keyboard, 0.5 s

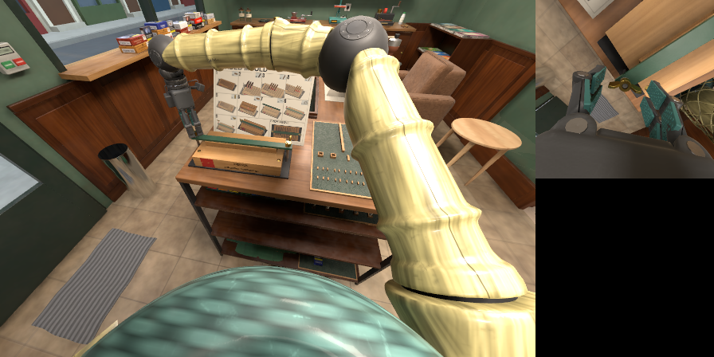R -281 369 588, 0 100 0, 50 0 -87, 68. Camera 492, 0 74 67, 100 0 0

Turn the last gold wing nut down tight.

> d1 f1 q57 x56
